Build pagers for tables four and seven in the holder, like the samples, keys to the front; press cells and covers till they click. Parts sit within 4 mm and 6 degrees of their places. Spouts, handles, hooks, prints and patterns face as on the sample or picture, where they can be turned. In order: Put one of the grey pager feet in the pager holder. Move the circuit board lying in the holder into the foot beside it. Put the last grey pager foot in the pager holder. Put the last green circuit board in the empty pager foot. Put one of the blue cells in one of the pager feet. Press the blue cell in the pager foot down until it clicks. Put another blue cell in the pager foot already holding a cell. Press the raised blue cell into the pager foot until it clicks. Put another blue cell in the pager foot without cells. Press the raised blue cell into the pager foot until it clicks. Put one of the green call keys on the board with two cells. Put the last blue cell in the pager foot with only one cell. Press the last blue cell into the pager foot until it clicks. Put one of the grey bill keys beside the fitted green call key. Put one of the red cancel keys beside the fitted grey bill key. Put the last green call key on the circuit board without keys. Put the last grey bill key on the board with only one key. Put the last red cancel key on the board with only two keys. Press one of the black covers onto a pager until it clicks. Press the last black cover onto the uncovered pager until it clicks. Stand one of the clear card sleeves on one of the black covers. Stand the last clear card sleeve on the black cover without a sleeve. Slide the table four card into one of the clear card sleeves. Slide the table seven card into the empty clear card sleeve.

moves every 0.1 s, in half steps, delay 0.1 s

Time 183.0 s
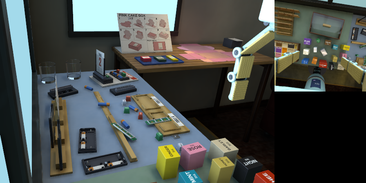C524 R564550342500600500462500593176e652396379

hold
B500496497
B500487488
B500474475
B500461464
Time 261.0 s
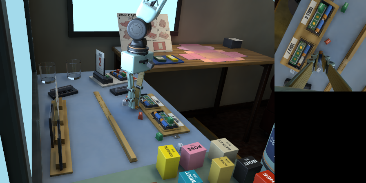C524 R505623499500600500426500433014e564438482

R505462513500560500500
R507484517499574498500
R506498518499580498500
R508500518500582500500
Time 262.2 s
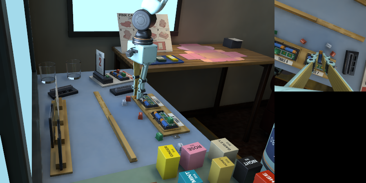C524 R509616511500600500449500586014e571434488

R507504519500582500500
R507504519500582500500
R508504518500582500500
R508504518500582500500
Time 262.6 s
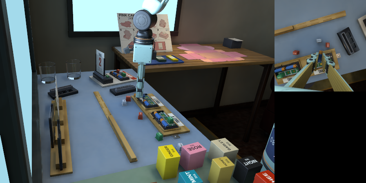C524 R511617515500600500511500599014e571434491

R509502520500584500500
R507502519500582500500
R506504518502582499500
R507504517502578499500
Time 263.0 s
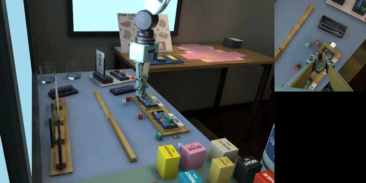C524 R513618519500600500568500574014e572434494

R505504513500562500500
R504502511500542500500
R501502506500522500500
R500502500500508500500
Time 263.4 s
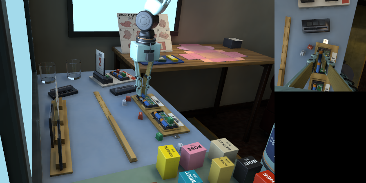C524 R513619522500600500592500539014e572435496

hold
hold
hold
R503504501
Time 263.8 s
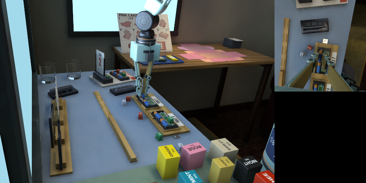C524 R514619522500600500593500538014e572435496

R504510502
R503512501500502500500
R500510500
R500508500
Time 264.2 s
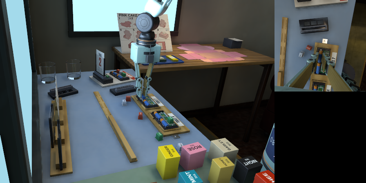C524 R514621522500600500593500537014e572436496

R500506500
hold
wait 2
R500500500500500500506
hold
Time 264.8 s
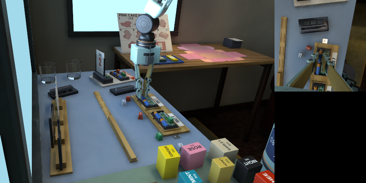C524 R514622522500600500593500537014e571437497

hold
hold
R500498500
R500488500
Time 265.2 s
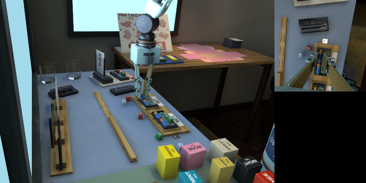C524 R514622522500600500593500537021e571437497

R500478500500500500486
R500482500
hold
hold
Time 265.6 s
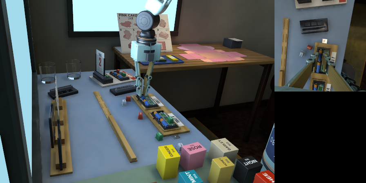C524 R514618522500600500593500537012e573435496

hold
R500504500
R500508500
R500510500
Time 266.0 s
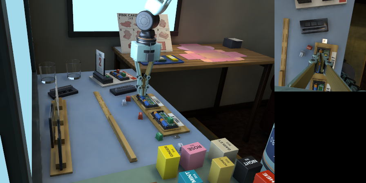C524 R514619522500600500593500537003e572435496

R500510500
R500512500
R500514500
R502512499
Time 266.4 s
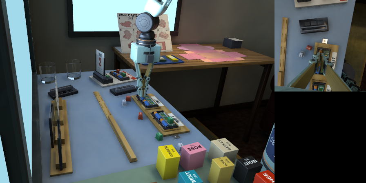C524 R514621522500600500593500537001e571436496

R500514500
R500516500
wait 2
R502506499
R501496497
